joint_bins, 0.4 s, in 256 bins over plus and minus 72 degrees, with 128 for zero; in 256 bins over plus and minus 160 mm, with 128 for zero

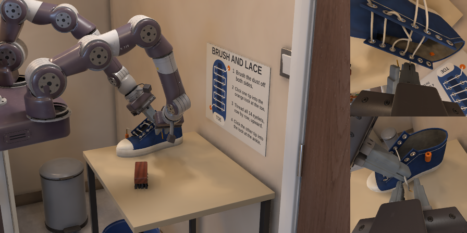R joints 8 67 -7 103 76 49 -152, 501 -89 103, 13 72 -68, 97 -23 -6, 24. L joints -26 14 77 58 132 9 -9, 503 -59 124, 49 -38 -78, 87 19 46, 1. Torso joints 789. Base. Camera -353 -1557 782, 50 80 -35, 85 -53 -1

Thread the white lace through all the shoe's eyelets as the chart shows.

128 128 128 128 128 128 128 30 128 128 128 128 128 128 128 0 128 128 128 128
